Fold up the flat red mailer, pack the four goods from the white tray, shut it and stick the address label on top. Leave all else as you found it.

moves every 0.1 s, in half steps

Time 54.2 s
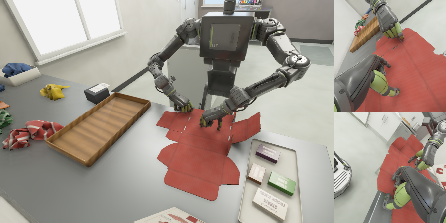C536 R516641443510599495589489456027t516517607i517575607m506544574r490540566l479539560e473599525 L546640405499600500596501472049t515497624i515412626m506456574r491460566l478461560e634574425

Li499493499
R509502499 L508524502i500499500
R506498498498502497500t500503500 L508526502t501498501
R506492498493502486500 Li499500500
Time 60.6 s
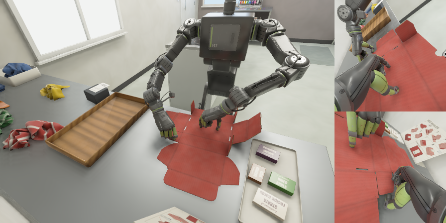C536 R495641394505599490553488416027t514518606i517575607m506544574r490540566l479539560e489589491 L545640405500600499596500472044t514494625i515414625m506456573r490459564l479461558e634574425

Rt504501500
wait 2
R510504500t505502500
R508500502498502497500
R508494502489502491500
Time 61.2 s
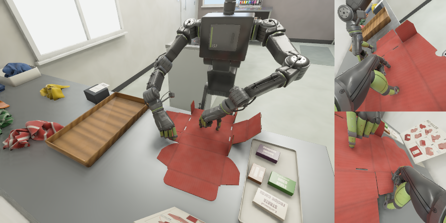C536 R495641394507599488552486416027t515518607i517575607m506544574r490540566l479539560e488589492 L545640405500600500596500472044t515494625i515414625m506456573r490459564l479461558e634574425

R508486502478500486500 L512528504
R509482503472500483500t506502500
R511480502469500480500t505503499
R511478502468498478500t505503499
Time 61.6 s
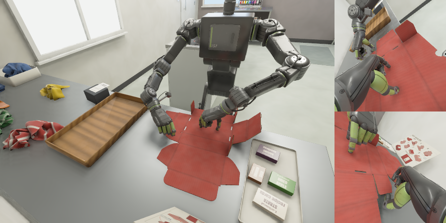C536 R495637394519593468549462421027t516517607i517575607m506544574r490540566l479539560e486596499 L545640405500600499596500472044t515494625i515414625m506456573r490459564l479461558e634574425

R513476501468498478500
R514476500469500480500
R518476498470500481500t505504499
R523470494479500487500t504504499
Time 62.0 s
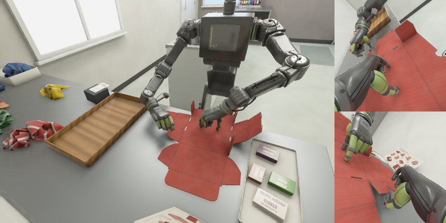C536 R495631394531580449542440432026t517518606i517575607m506544574r490540566l479539560e488603505 L545640405500600499596500472045t515495625i515414625m506456573r490459564l479461558e634574425

R528468491490500492500e502504506 L509528503
R534468489495500496500
R533474488
R523488492
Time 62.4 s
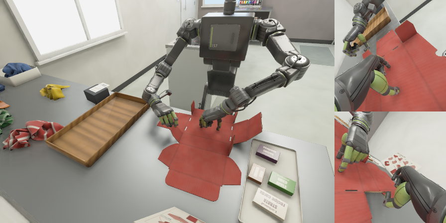C536 R500624392532578446541437434023t519521605i517575607m506544574r490540566l479539560e487603505 L545640405500600499596500472045t515495625i515414625m506456573r490459564l479461558e634574425

Rt502499501
Rt501498501
Rt500498501
Rt500497502
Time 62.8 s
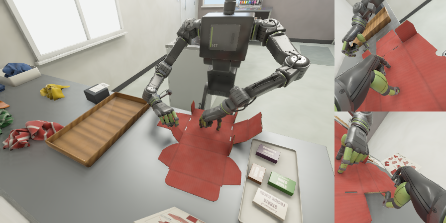C536 R500624392532578446541437434024t518521605i517575607m506544574r490540566l479539560e487602505 L545640405500600499596500472045t515495625i515414625m506456573r490459564l479461558e634574425

Rt499497502
R519498492
R536492483501498502500t499498502
R553494474508498504500
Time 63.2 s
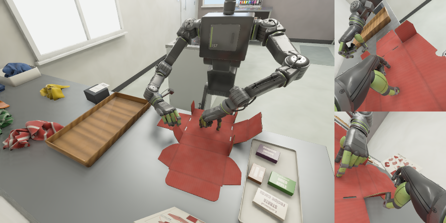C536 R504622390532579447542438433025t517520606i517575607m506544574r490540566l479539560e488602504 L545640405500600499596500472046t515496625i515415625m506456573r490459564l479461558e634574425

R560506471519498511500
R557520474526500516500t499496502
R551512475526500516500
R547516480526500516500
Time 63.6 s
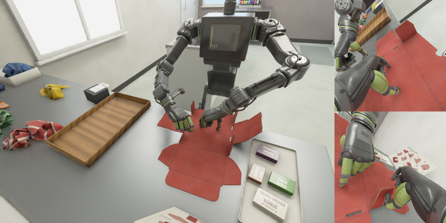C536 R516626385523590464548457424028t516517608i517575607m506544574r490540566l479539560e490596496 L545640405500600500596500472045t516495625i515414625m506456573r490459564l479461558e634574425

R545520481527500518500
R541526482524502518500t501500499
R536532483520502515500t501501499
R532538486517500510500
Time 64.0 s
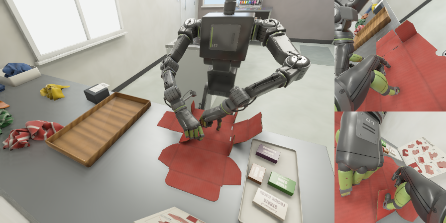C536 R525633382512597480552477418028t516517607i517575607m506544574r490540566l479539560e497590485 L545640405500600500596500472045t516495625i515414625m506456573r490459564l479461558e634574425

R525542490t501501499
R515532497501500502500t501501499
R506516501
R495492503t501501500
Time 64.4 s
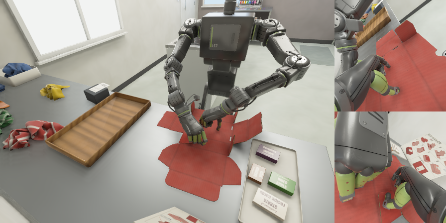C536 R527638381511598482552479417026t517519606i517575607m506544574r490540566l479539560e502589482 L545640405500600499596500472045t515495625i515414625m506456573r490459564l479461558e634574425

R485470506e476488507
R472456509
R464458515t499500500
R457466519
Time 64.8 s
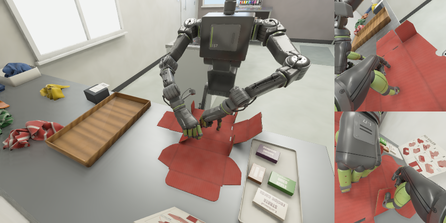C536 R521630384511598482552479417026t517519606i517575607m506544574r490540566l479539560e496587485 L545640405500600500596500472045t516495625i515414625m506456573r490459564l479461558e634574425

R453474520
R447472521506500501500
R442462525512498507500
R440464536512494507500
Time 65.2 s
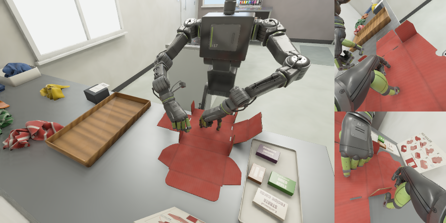C536 R508623389508599487554485417026t517519606i517575607m506544574r490540566l479539560e489584488 L545640405500600500596500472045t515495625i515414625m506456573r490459564l479461558e634574425

R440484550508486504500
R444506567504478502500
R453520580503470501500
R461526585502464499500
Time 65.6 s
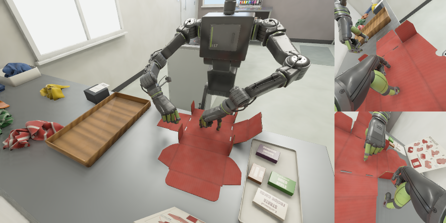C536 R496625405508599491569488428026t516519606i517575607m506544574r490540566l479539560e480585497 L545640405500600499596500472045t515495625i515414625m506456573r490459564l479461558e634574425

R463530588501462497500e466512550
R466532586501464497500
R470534581502466499500
R478538563502472499500
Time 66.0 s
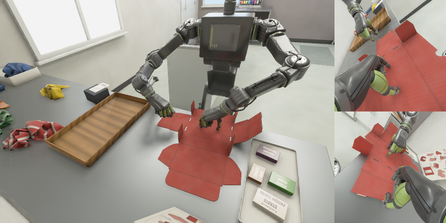C536 R489632423510599493585488449026t516519606i517575607m506544574r490540566l479539560e473588508 L545640405500600499596500472045t515495625i515414625m506456573r490459564l479461558e634574425

R484544544502480499500
R492546524502488499500
R500542510
R507528500
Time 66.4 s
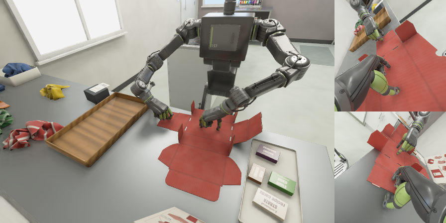C536 R487642428511599494589487455026t517519606i517575607m506544574r490540566l479539560e474591510 L545640405500600499596500472045t515495625i515414625m506456573r490459564l479461558e634574425

R513510494501500502500
R517506493
R517504493t500499501
R514504495
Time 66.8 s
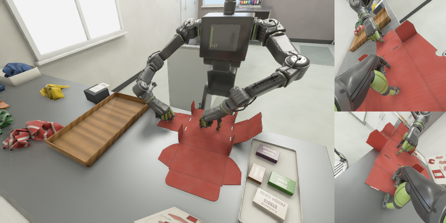C536 R490641427510599494589488455027t516518606i517575607m506544574r490540566l479539560e475591509 L545640405500600499596500472046t515496625i515414625m506456573r490459564l479461558e634574425

hold
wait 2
R506504498
R506500498499500496500t500501500
R506494498495500489500t499502500
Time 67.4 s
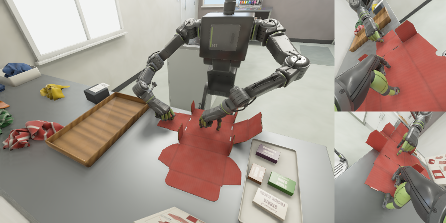C536 R490641427511599494589488455027t517517607i517575607m506544574r490540566l479539560e475591509 L545640405500600499596500472046t515496625i515415625m506456573r490459564l479461558e634574425

R504488499489500481500
R504482499486500473500
R504480499486500473500
R506482498490500482500t500503499
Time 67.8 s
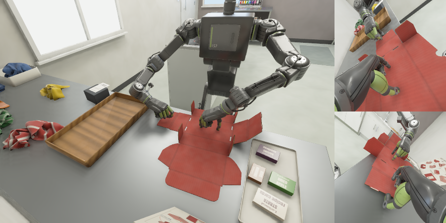C536 R490638427527595486585469457028t516517607i517575607m506544574r490540566l479539560e475594511 L545640405500600499596500472046t515496625i515415625m506456573r490459564l479461558e634574425

R509482496t500504498
R511482495
R514480493
R522472490t500504498
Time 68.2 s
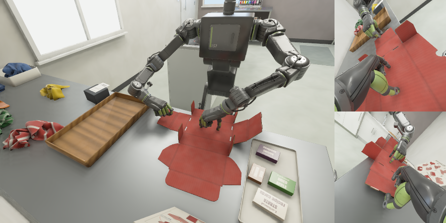C536 R490635427530594484584466458027t516517607i517575607m506544574r490540566l479539560e475593512 L545640405500600499596500472046t515496625i515415625m506456573r490459564l479461558e634574425

R532462486
R538462484e497490495
R542470484
R542480484
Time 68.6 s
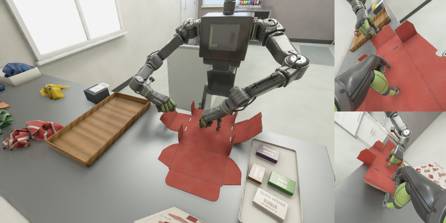C536 R495627425530594484584466458025t517520605i517575607m506544574r490540566l479539560e474591512 L545640405500600499596500472046t515496625i515415625m506456573r490459564l479461558e634574425

R532490486
R492502503
R456516518502500499500t499499501
R449538520502500503500t500498501
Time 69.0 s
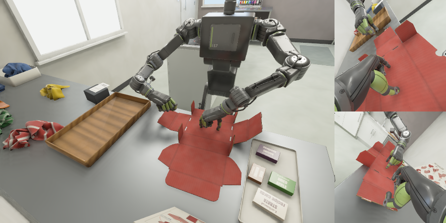C536 R493627425530594485584466458023t516521605i517575607m506544574r490540566l479539560e473591512 L545640405500600500596500472045t515495625i515414625m506456573r490459564l479461558e634574425

R464558517503500505500t500497501
R483560511t500498501
R497546502501500502500
R511524495
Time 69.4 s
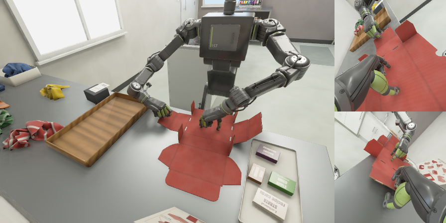C536 R488639427528595486585469457026t516519606i517575607m506544574r490540566l479539560e475593511 L545640405500600499596500472045t515495625i515414625m506456573r490459564l479461558e634574425

R525508490
R538500484
R544494482
R536472485e496494498
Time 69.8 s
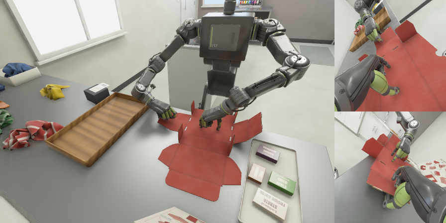C536 R495639425528595486585469457026t516519606i517575607m506544574r490540566l479539560e477595510 L545640405500600499596500472046t515495625i515414625m506456573r490459564l479461558e634574425

R525448488
R525440488
R532442486
R536444485
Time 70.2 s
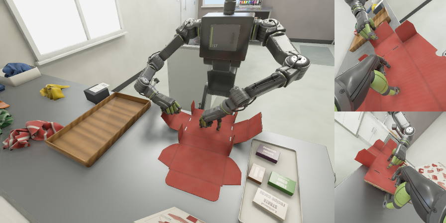C536 R501628422528595486585469457026t516518607i517575607m506544574r490540566l479539560e475592509 L545640405500600499596500472046t515496625i515414625m506456573r490459564l479461558e634574425

R539446483498500501500
R544450480
R549456479
R550462478
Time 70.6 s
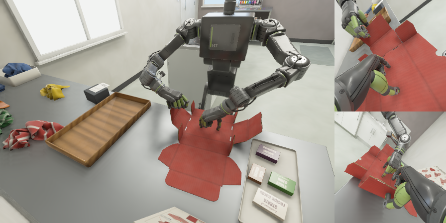C536 R510617419527595485585469458026t516518607i517575607m506544574r490540566l479539560e476590506 L545640405500600500596500472046t515496625i515414625m506456573r490459564l479461558e634574425

R555470477
R560478474t500501499
R561488473t500502499e519494470
R564496473
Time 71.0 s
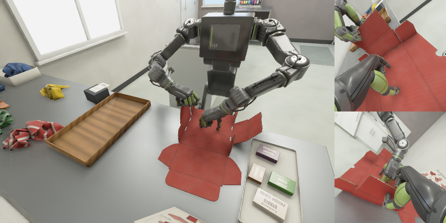C536 R522611414527595486585469458027t517517607i517575607m506544574r490541567l479539560e479588500 L545640405500600499596500472046t515496625i515414625m506456573r490459564l479461558e634574425

R553502479
R502506499t500503499
R449504520
R421508534r500499499
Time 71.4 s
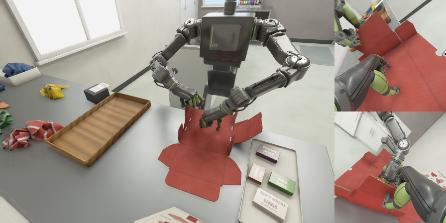C536 R523612413527595486585469458026t517518606i517575607m506544574r490540566l479539560e480588500 L545640405500600500596500472045t515495625i515414625m506456573r490459564l479461558e634574425

R417512534
R422502531
R434486528t499500500
R455460519t500499500r500500501
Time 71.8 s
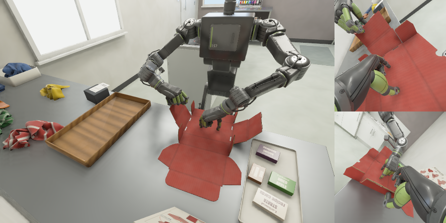C536 R507612420527595485585469458025t516520606i517575607m506544574r490540565l479539560e474588507 L545640405500600500596500472046t515495625i515414625m506456573r490459564l479461558e634574425

R476444514501500502500
R515470529495502513500t500502500i500497500m500500499r500501500l500500499e476488533
R549500547487504523500t500501500i500500501m500500499e471504561
R563516557485504527500t500503500i500496500
